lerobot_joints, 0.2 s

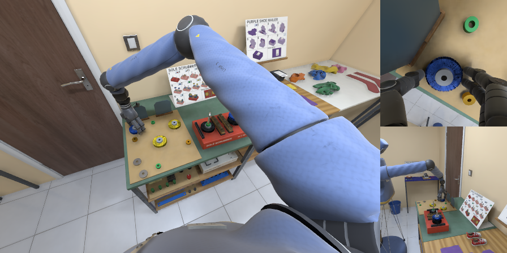R joints 102 -7 -122 74 -60 20 -49, 803 221 793, 0 0 -100, -74 -67 0, 88, tips 0 -56 176, 15 55 178, -15 54 178. Torso joints 636. Head -12 47. Camera 136 -17 1451, 66 -14 -73, -21 -98 0
{"j1.pos": 101.8, "j2.pos": -7.4, "j3.pos": -122.2, "j4.pos": 74.0, "j5.pos": -60.0, "j6.pos": 19.9, "j7.pos": -48.8, "grip.pos": 58, "thumb_x.pos": 0.0, "thumb_y.pos": -55.8, "thumb_z.pos": 176.5, "index_x.pos": 15.2, "index_y.pos": 54.8, "index_z.pos": 178.3, "middle_x.pos": -15.2, "middle_y.pos": 54.1, "middle_z.pos": 178.3, "t1.pos": 636.1, "pan.pos": -12.0, "tilt.pos": 46.9}

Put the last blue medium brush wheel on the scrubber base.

{"j1.pos": 101.8, "j2.pos": -7.4, "j3.pos": -122.2, "j4.pos": 74.0, "j5.pos": -60.0, "j6.pos": 19.9, "j7.pos": -48.8, "grip.pos": 51, "thumb_x.pos": 0.0, "thumb_y.pos": -50.8, "thumb_z.pos": 176.5, "index_x.pos": 15.2, "index_y.pos": 49.0, "index_z.pos": 178.3, "middle_x.pos": -15.2, "middle_y.pos": 48.7, "middle_z.pos": 178.3, "t1.pos": 636.1, "pan.pos": -12.0, "tilt.pos": 46.9}
